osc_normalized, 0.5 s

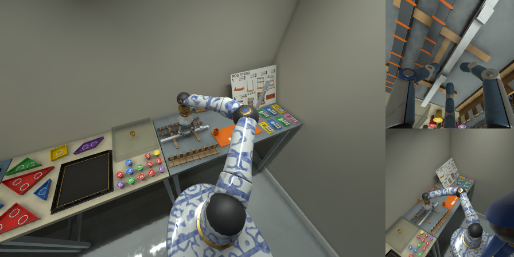R 579 -60 53, 0 -1 -100, -100 -2 0, 48, tips 0 -32 147, 28 16 147, -28 16 146. Base. Head -22 48. Camera 13 121 738, 62 -25 -74, -38 -93 0

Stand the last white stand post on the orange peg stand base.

[-0.009, -0.005, -0.154, 0.000, 0.000, 0.000, 0.32, 0.000, 0.000, 0.000, 0.000, 0.000, 0.000, 0.000, 0.000, 0.000, 0.000, 0.000, 0.000, 0.000, 0.000]
